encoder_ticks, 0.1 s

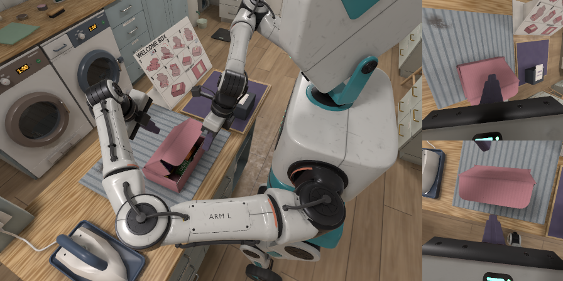R joints 111 11 -96 116 -88 73 -72, 358 53 176, 24 16 -96, -3 -98 -18, 0. L joints 98 33 -85 78 112 -83 43, 532 85 221, -3 -42 -91, -6 -91 42, 0. Torso joints 365. Base. Camera 159 460 791, 25 -56 -79, -92 -38 -2
3316,2179,952,3366,1049,2882,1234,0,3158,2419,1086,2935,3328,1098,2537,0,365,0,0,2048

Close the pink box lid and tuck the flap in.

3320,2160,952,3357,1042,2884,1243,0,3157,2411,1086,2938,3324,1104,2553,0,366,0,0,2048
